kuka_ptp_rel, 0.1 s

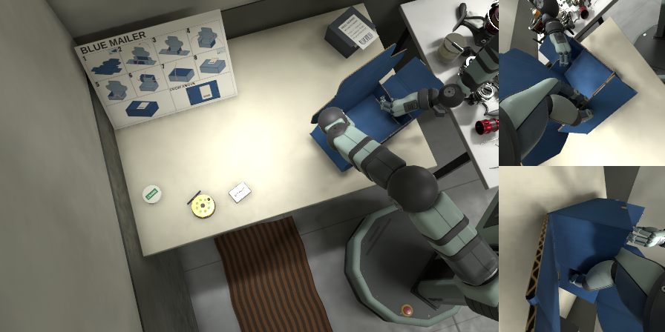R joints 105 31 0 115 -52 32 -146, 487 -213 38, 72 -19 -67, 26 97 0, 0, tips 14 28 105, 17 39 104, 3 39 101, -10 38 100. L joints 118 -6 15 71 -18 -46 -79, 538 26 135, 6 24 -97, 22 94 24, 2, tips 12 -28 104, 19 -42 105, 3 -43 104, -11 -43 102. Torso joints 755. Base. Camera 478 509 1291, 18 -22 -96, -80 -60 -1

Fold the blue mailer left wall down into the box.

R: GRIP(0.1)
L: PTP_REL {A1 -0.57, A2 3.31, A3 0.76, A4 -0.61, A5 -1.78, A6 -1.50, A7 -0.24}
L: GRIP(5.6)
L: SET_thumb({thumb_x 0.2, thumb_y 3.0, thumb_z 0.2})
L: SET_index({index_x 0.3, index_y -1.4, index_z 0.2})
L: SET_middle({middle_x 0.0, middle_y -1.2, middle_z 0.0})
L: SET_ring({ring_x 0.2, ring_y -2.9, ring_z 0.1})
